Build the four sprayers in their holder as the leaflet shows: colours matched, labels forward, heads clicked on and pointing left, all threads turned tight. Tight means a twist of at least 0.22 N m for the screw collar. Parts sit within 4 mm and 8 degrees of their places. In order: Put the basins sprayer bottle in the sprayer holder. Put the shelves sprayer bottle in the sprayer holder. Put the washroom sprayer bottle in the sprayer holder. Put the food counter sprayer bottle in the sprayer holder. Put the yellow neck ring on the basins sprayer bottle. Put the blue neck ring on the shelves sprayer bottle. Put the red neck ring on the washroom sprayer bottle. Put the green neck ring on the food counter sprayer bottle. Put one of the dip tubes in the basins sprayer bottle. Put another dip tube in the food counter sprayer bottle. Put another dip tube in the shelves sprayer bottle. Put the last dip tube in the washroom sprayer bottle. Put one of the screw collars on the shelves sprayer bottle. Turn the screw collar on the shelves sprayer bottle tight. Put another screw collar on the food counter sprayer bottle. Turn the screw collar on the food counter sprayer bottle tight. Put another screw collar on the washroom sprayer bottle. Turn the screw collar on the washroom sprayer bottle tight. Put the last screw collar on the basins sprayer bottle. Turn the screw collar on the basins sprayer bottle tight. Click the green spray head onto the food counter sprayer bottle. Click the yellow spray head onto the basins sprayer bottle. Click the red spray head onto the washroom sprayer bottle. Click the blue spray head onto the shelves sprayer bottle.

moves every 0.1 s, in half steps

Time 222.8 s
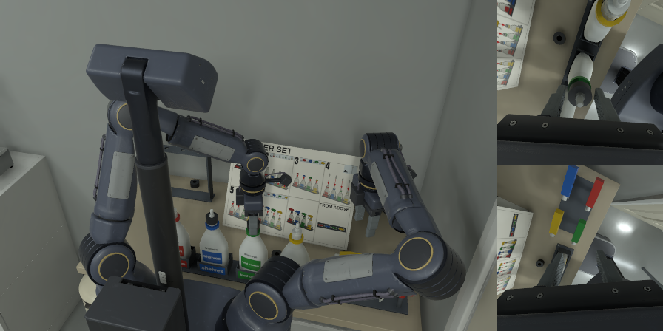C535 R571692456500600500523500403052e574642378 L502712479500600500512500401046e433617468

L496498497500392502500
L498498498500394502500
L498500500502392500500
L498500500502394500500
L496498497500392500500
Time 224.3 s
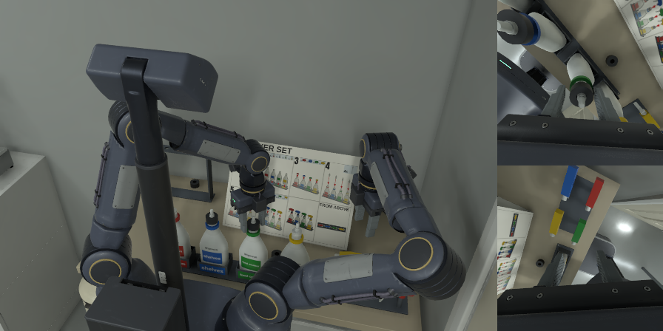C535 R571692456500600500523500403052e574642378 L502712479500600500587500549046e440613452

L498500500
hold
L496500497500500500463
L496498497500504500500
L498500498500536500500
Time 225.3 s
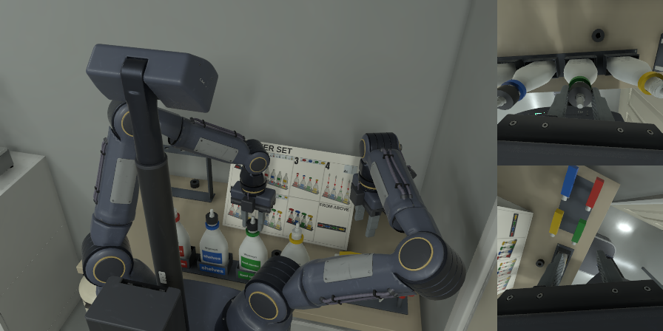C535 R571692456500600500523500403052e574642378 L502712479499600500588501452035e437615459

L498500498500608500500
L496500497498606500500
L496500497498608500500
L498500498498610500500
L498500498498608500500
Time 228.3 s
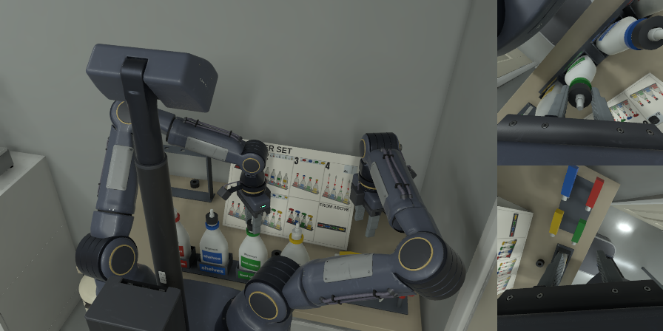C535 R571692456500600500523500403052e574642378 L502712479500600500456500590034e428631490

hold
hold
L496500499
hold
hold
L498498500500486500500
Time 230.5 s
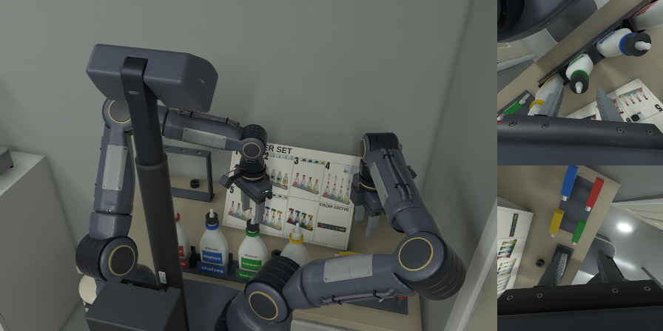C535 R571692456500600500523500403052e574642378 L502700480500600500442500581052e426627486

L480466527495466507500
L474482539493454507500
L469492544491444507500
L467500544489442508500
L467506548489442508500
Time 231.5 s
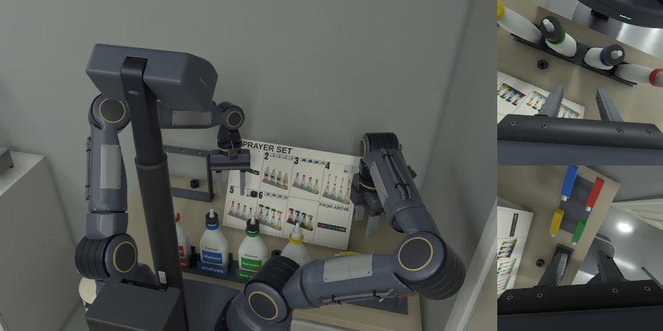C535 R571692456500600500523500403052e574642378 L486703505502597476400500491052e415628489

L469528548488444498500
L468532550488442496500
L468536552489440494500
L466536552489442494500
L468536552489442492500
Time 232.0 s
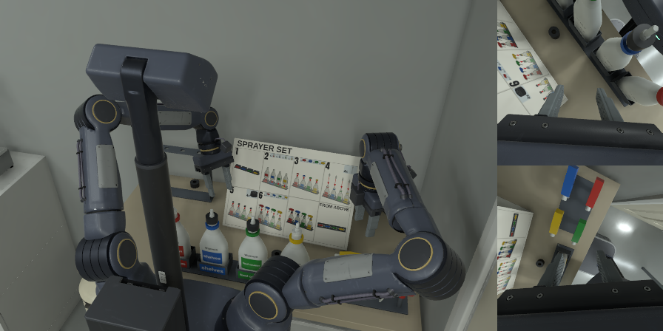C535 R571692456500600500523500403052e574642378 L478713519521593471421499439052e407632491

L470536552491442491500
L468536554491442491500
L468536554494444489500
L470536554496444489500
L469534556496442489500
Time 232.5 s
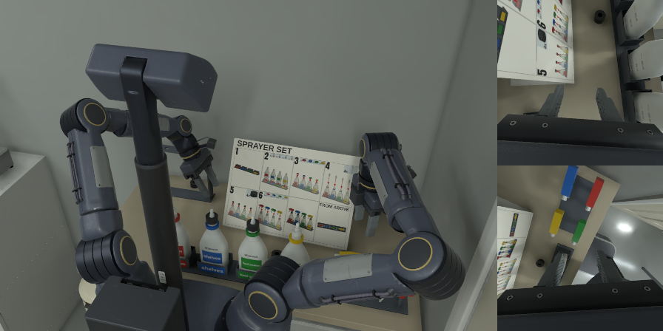C535 R571692456500600500523500403052e574642378 L470723535544588483465500407052e398635493

L469532556496442487500
L467532556498442488500
L467532558500442486500
L467532560502442486500
L467532562504442488500
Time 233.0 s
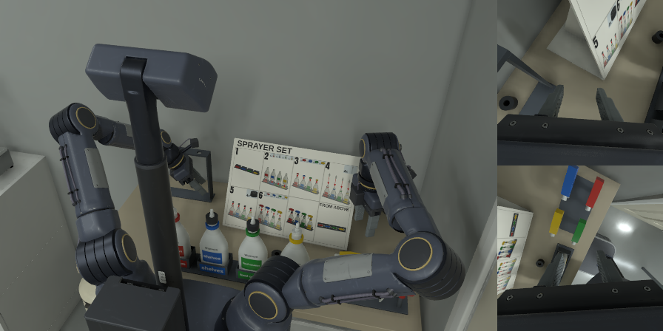C535 R571691456500600500523500403052e574642378 L461732551557582511519499402052e390639493

L467532560504442488500
L466532564506442487500
L464530565508442487500
L464530565508442489500
L466532566509442491500
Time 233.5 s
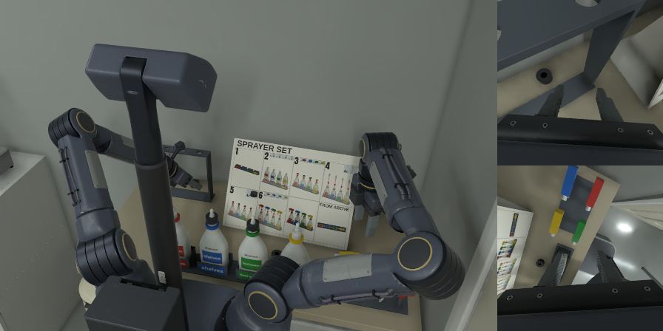C535 R571691456500600500523500403052e574642378 L451741569550574546568499427052e387644496

L466536568509442491500
L471534562511450494500
L477530557509460495500
L489526545507472497500
L498520530504484499500
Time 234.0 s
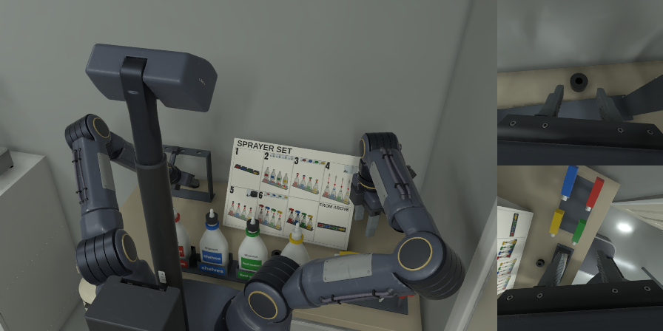C535 R571692456500600500523500403052e574642378 L445751585532568567591499458052e393652504

L500510514
hold
hold
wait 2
L500498498
L502498498
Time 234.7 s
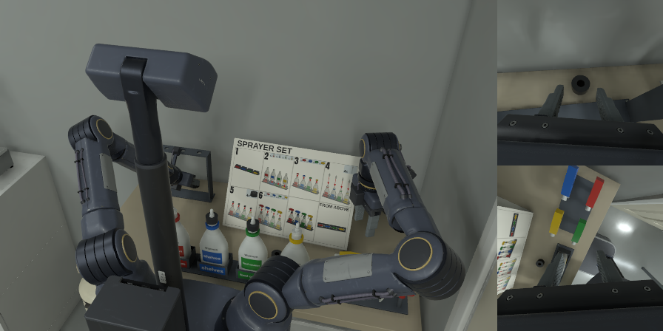C535 R571692456500600500523500403052e574642378 L445751586531567567591499459052e394654505

hold
hold
hold
L504510513
L510524526
L514530530502500500500
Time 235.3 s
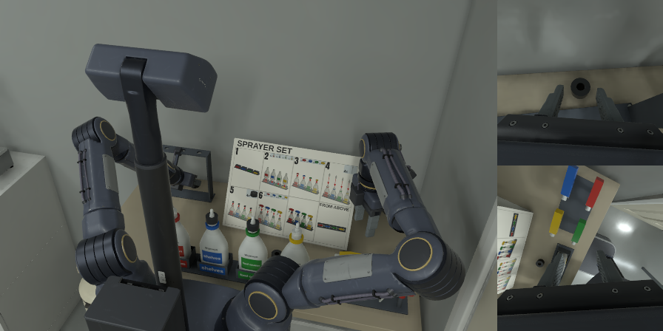C535 R571691456500600500523500403052e574642378 L447754589531567567591500459052e397657507

L512526526
L508514515
L502502502
hold
hold
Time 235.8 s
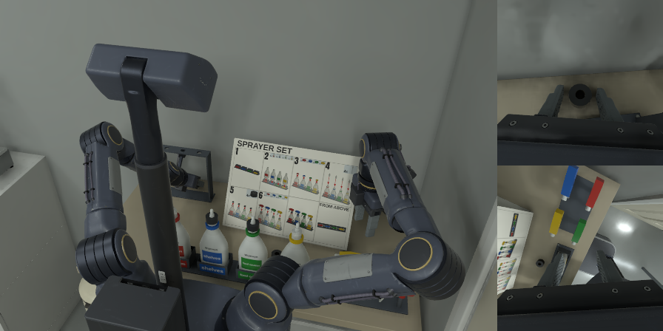C535 R571691456500600500523500403052e574642378 L449758593531567568591500459052e399661510

L498498500500500500460
L498498500500500500460
L500498498500500500460
L498498498500500500460
L498500498500500500465
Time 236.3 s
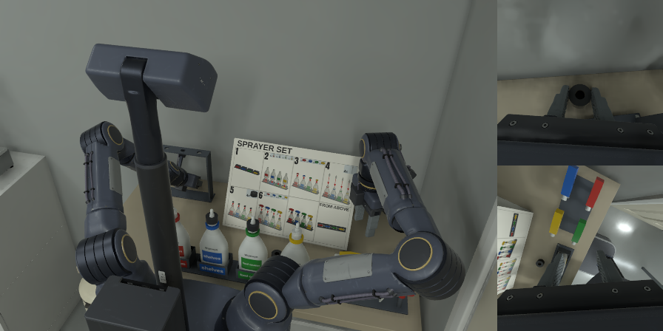C535 R571692456500600500523500403052e574642378 L449758593531567568591500459035e399661510

hold
L498496498
L499482494
L500466488500506500500
L499454465500518500500
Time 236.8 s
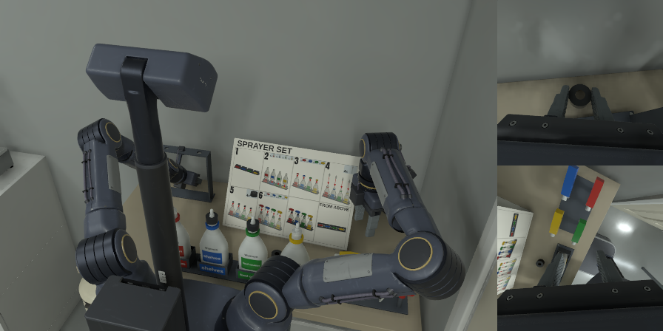C535 R571692456500600500523500403052e574642378 L449753591533567567590500456035e398658508

L499448439500530500500
L498442415500544498500
L499438397500554498500
L498434389500560500500
L500430389500562500500e423478434
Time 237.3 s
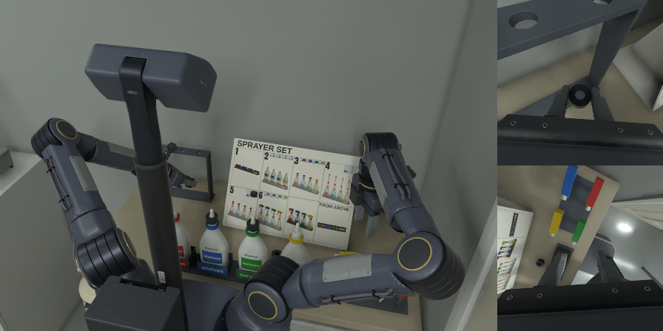C535 R571691456500600500523500403052e574642378 L449737565558567546561501421035e376650494

L500426389500564498500e437476434
L500424389500564498500e452476438
L500422391498564498500
L498422391498564500500
L496426390500562500500
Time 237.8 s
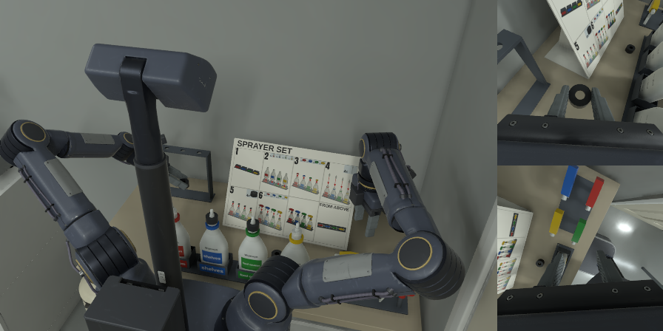C535 R571691456500600500523500403052e574642378 L449717536574567506508500400035e365642477

L494430392500562498500
L493434394498562498500
L493436396498558500500
L492442404498554500500
L493450412498548498500
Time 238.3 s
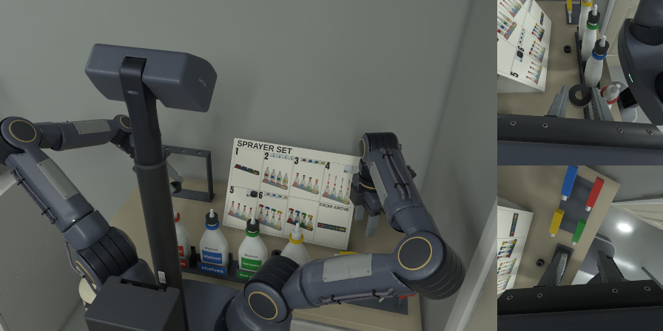C535 R571691456500600500523500403052e574642378 L447700509567567468456500410035e365635468

L493462426498542498500
L494470434500538500500
L496480447500530500500
L497490455500524500500
L496504469498516500500
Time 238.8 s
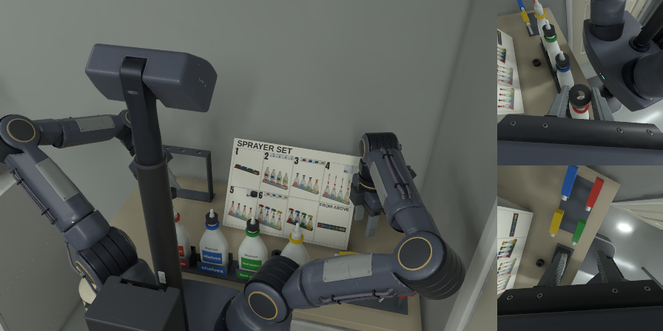C535 R571691456500600500523500403052e574642378 L446695494555567450432500426035e366632466

L498512484498510500500
L499510492
hold
hold
L498498500
L498500500
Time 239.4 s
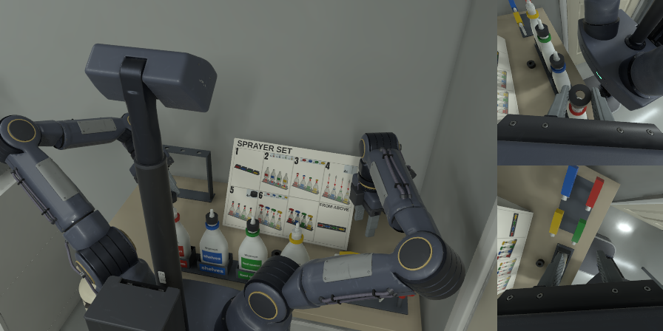C535 R571691456500600500523500403052e574642378 L446697493553567448430500428035e366633467

L498508498
L498518498
L498526500
L498530498
L498528498
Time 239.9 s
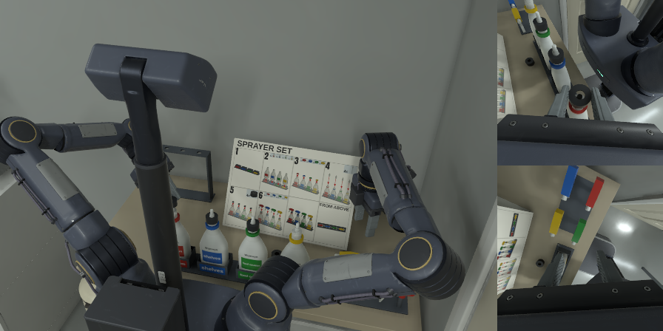C535 R571691456500600500523500403052e574642378 L446702493553567448430500428035e365636469

L500522498
L500516498
L498512498
L498510498
L498510498
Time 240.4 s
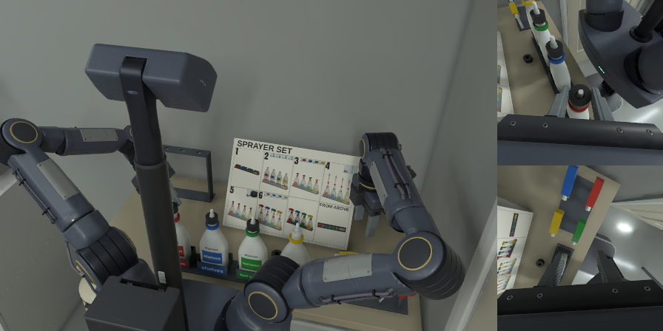C535 R571691456500600500523500403052e574642378 L446707493553567448430500428035e364638472

L498506498
hold
hold
L498500498
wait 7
L498500498500500500517
hold
hold
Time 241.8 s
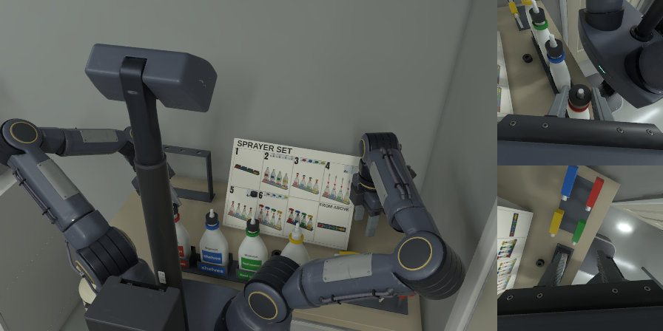C535 R571691456500600500523500403052e574642378 L446708493553567448430500428040e364638472

hold
L500498498
hold
hold
Le519478493
Le536460489
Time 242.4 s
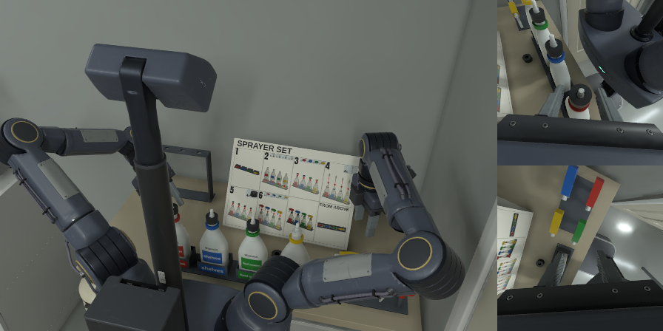C535 R571691456500600500523500403052e574642378 L446708493553566448430500428052e366636471

Le540458488
Le538464489
Le538468491
Le536472491
Le533476493
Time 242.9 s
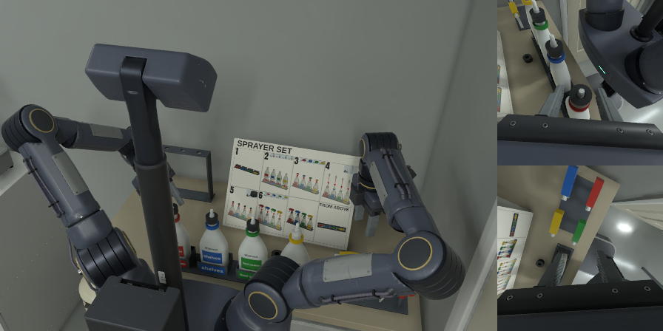C535 R571692456500600500523500403052e574642378 L446708493553567448430500428052e376627469

Le533476493
Le533478495
Le531482494
Le531484494
Le531484496
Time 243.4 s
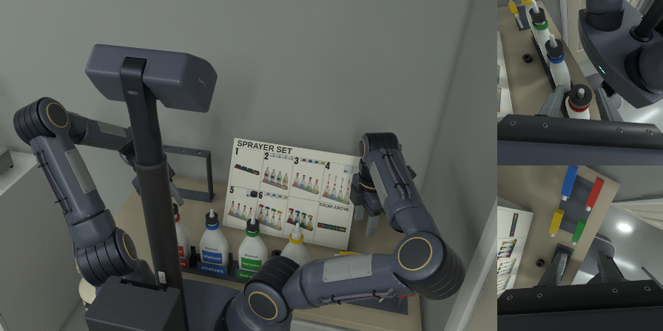C535 R571692456500600500523500403052e574642378 L446708493553566448430500428052e385622468

Le529484496
L498500498502498500500e525486494
L498502500502490502500e514488484
L500502500503478505500
L500500502507464509500
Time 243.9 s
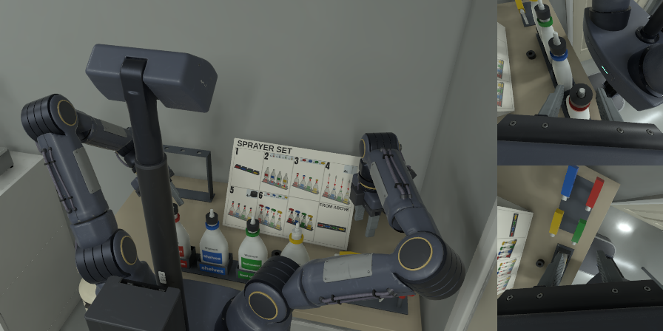C535 R571692456500600500523500403052e574642378 L446708493556568453437500423052e390618464

L500500500508452511500
L500500500508446513500
L500502502508444517500
L499500504505444519500
L498500502504444517500
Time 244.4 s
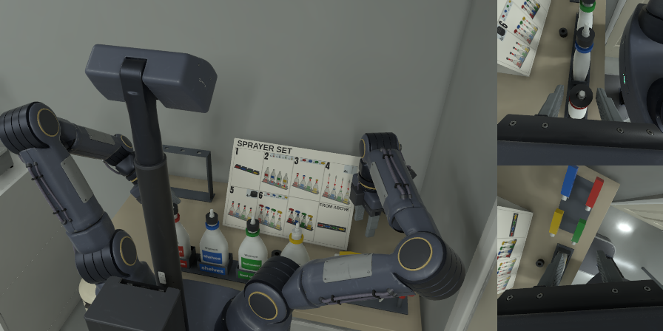C535 R571692456500600500523500403052e574642378 L446708494560579488482500402052e388613444

L496500501502444516500
L496500501499442518500
L498502502497442518500
L498502502495444518500
L498500502493444517500
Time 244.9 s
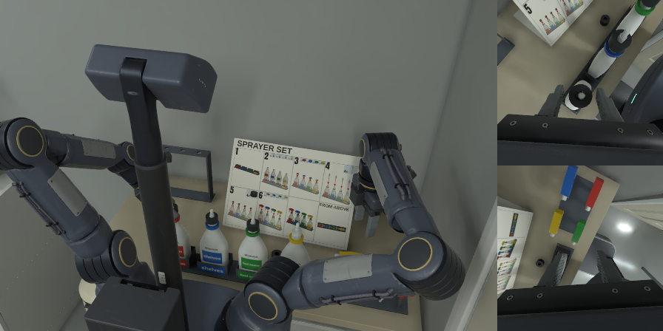C535 R571691456500600500523500403052e574642378 L446709495544588517535500406052e387613429

L497500504492442515500
L496502501490440515500
L496502501488442512500
L496500501486442510500
L496500501486442510500
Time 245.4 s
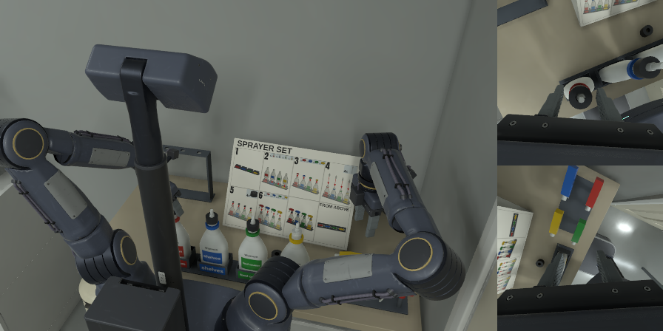C535 R571691456500600500523500403052e574642378 L445709495520595525578500438052e388613432

L496502501484442510500
L494502499483440508500
L494502499483442506500
L496500497483442504500
L497500495484442502500
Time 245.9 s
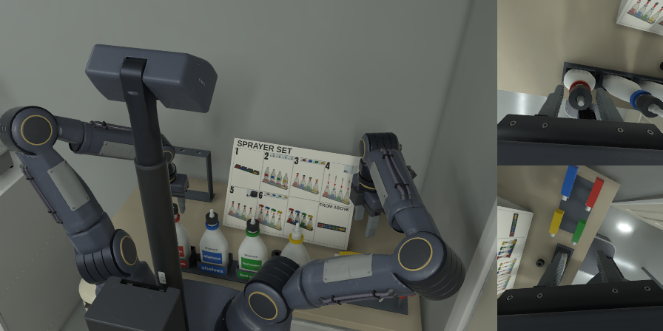C535 R571691456500600500523500403052e574642378 L445710495502599516599500489052e388614446

L497502495484444500500
L497502493484446498500
L499500494484448498500
L499500494488460496500
L499500496492476497500
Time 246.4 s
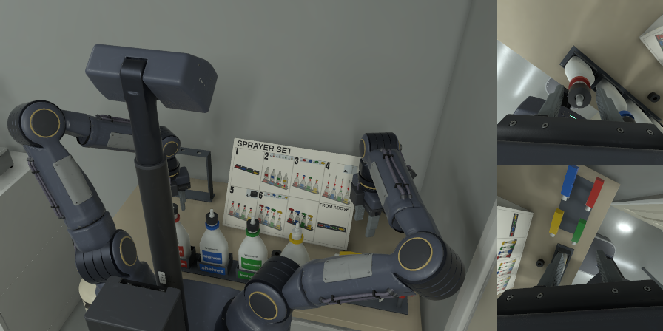C535 R571692456500600500523500403052e574642378 L444710494499600502593500536052e389615452

L499500496496488497500
L498500498
hold
L498500500500500500500
L498500500500500500460
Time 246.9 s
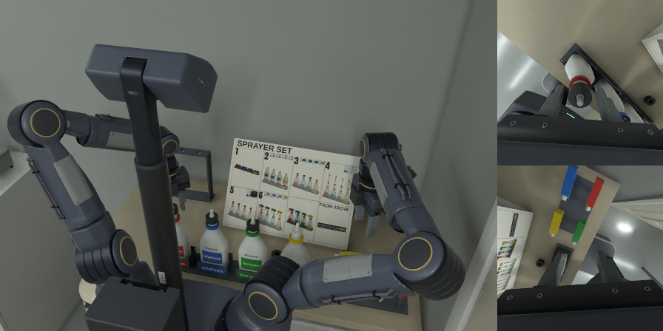C535 R571692456500600500523500403052e574642378 L444710494500600500591500541052e389615453

L498498498500500500460
L498498498500500500460
hold
L498500500500500500460
L498500500500500500490
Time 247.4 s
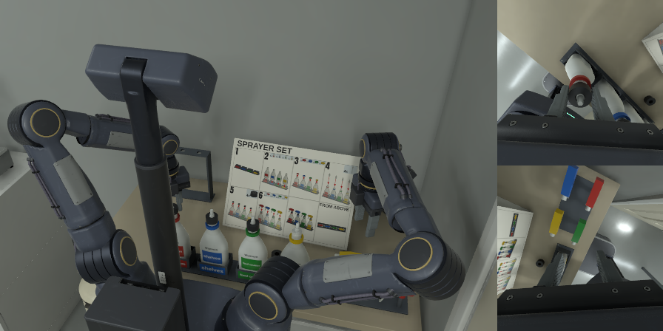C535 R571692456500600500523500403052e574642378 L444710494500600499591500541035e389615453

L498500500500508500490
L498500498500544500490
L498500498500584500500
L498500498500602498500
L498500498500606498500e491504507
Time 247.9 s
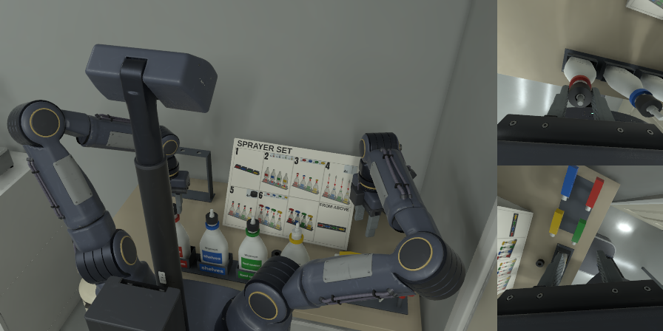C535 R571692456500600500523500403052e574642378 L444710494500600500598500480035e389615453

L498500498500604500500
L498500500500606500500
L498500500500608500500
L498500498500608500500
L498500498500606500500
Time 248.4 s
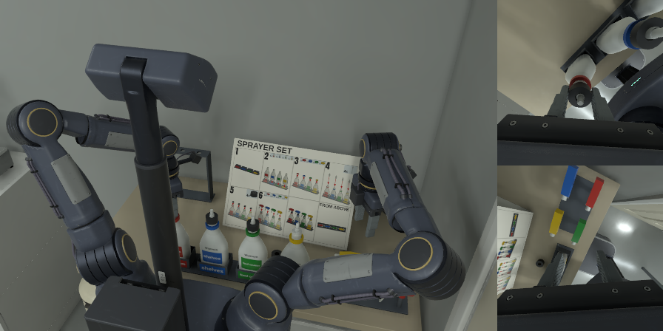C535 R571692456500600500523500403052e574642378 L444710494500600500535500406035e387616455

L498500498500606500500
L498500498500606500500
L498500498500604500500
L498500500500608500500e488508512
L498500500498606500500
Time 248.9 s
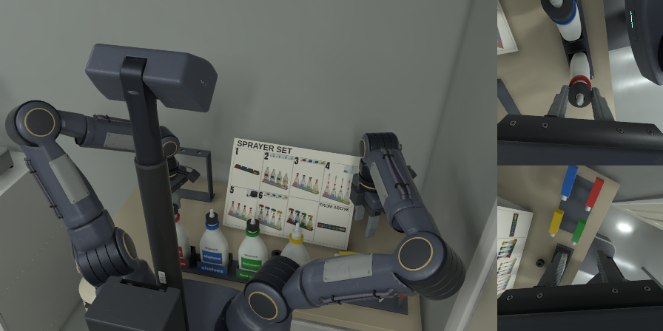C535 R571691456500600500523500403052e574642378 L445710494500600500439500421035e385617456

L496500499498606500500
L498500498500606500500
L498500498500608500500
L498500498500606500500e483514518
L496500497500606500500
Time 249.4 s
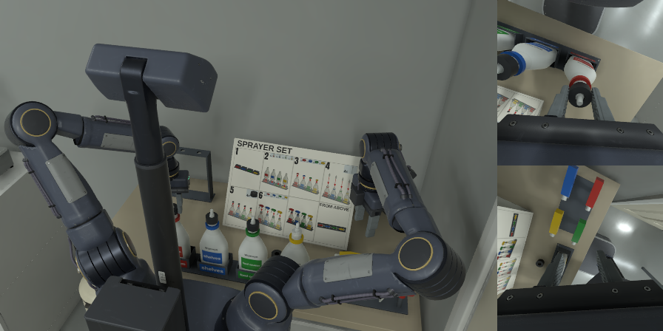C535 R571692456500600500523500403052e574642378 L445710494500600500400500509035e382620460

L496500497500598500500
L498500500500562500500
hold
hold
L498500498
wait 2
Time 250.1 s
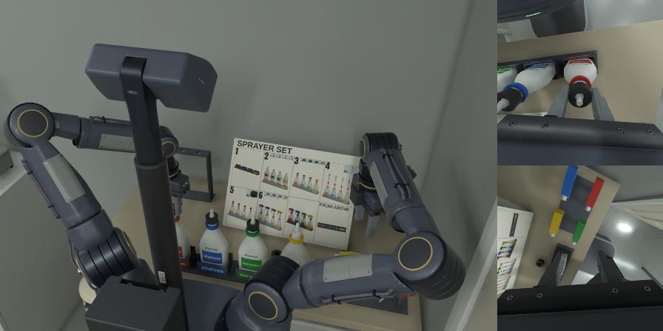C535 R571692456500600500523500403052e574642378 L444710494500600500411500545035e379622462

hold
L496502497
hold
hold
hold
L498502500500500500511
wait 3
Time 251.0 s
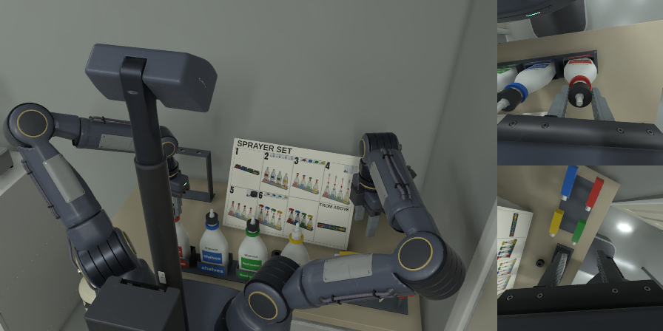C535 R571692456500600500523500403052e574642378 L444710494500600500411500545037e379622462

hold
hold
L498498498500474500500
L498498498500430500500
L498498498500398500500
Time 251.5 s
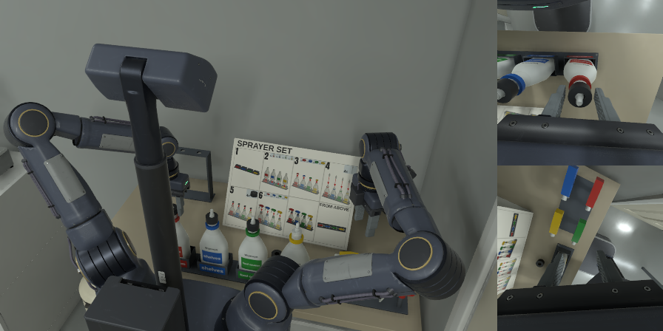C535 R571691456500600500523500403052e574642378 L444711494500600500402500522046e381620460

L498500498500386500500
L498500498500388500500
L498498500500386502500
L498498500500388502500
L498500498500386500500
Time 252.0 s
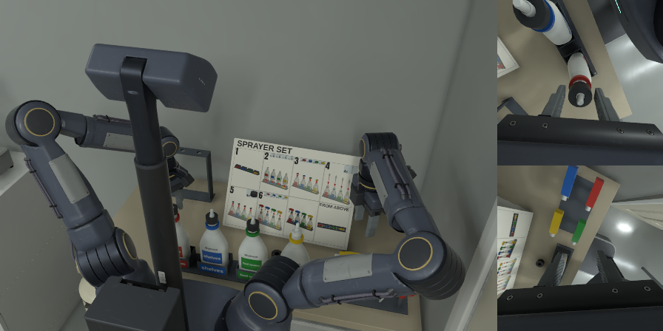C535 R571691456500600500523500403052e574642378 L444711494499600500435500424046e385617457

L498500498500388500500
L498498498500386500500e503498496
L498498500500384500500
L498500500500386500500
L500500498500386500500
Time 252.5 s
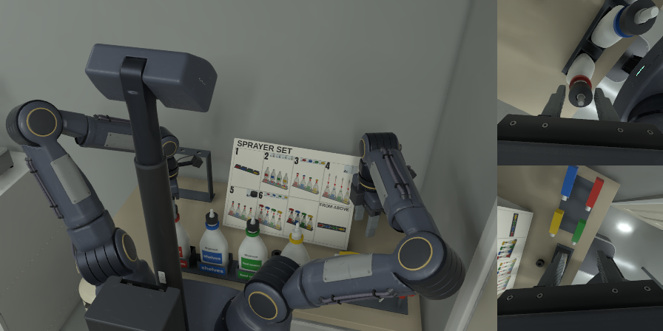C535 R571691456500600500523500403052e574642378 L444711494500600500535500406046e387616455

L498500498500386500500
L498500498500388500500
L498498498500388500500
L498498500500384500500
L498500500500386500500
